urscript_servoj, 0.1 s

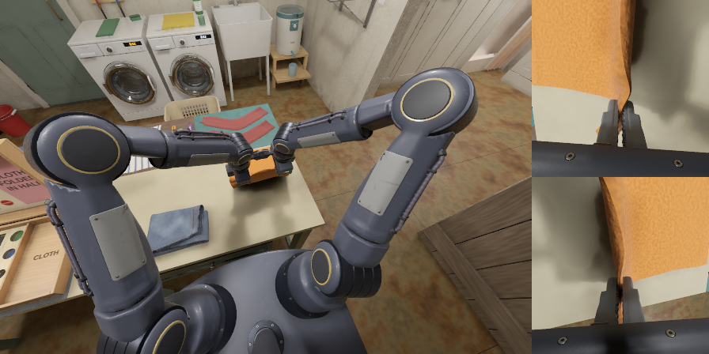R joints 15 28 25 115 -56 40 -41, 457 -190 955, 24 0 -97, 97 0 24, 4. L joints -27 47 13 98 -49 48 -18, 455 -45 955, 24 0 -97, -97 0 -24, 4. Torso joints 553. Base. Head -16 56. Camera 42 -21 1555, 54 -16 -83, -28 -96 0
servoj([0.2572, 0.4918, 0.4429, 2.0157, -0.9840, 0.7066, -0.7135]) # right
rq_move(245) # right
servoj([-0.4788, 0.8199, 0.2254, 1.7170, -0.8497, 0.8298, -0.3171]) # left
rq_move(245) # left
set_torso([0.553])
set_base([0.000, 0.000, 0.0000])
set_head([-0.2824, 0.9709])

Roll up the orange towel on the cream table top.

servoj([0.2671, 0.5170, 0.4216, 2.0996, -1.0610, 0.6566, -0.6245]) # right
rq_move(255) # right
servoj([-0.4975, 0.8460, 0.2077, 1.7921, -0.8663, 0.7695, -0.2482]) # left
rq_move(255) # left
set_torso([0.555])
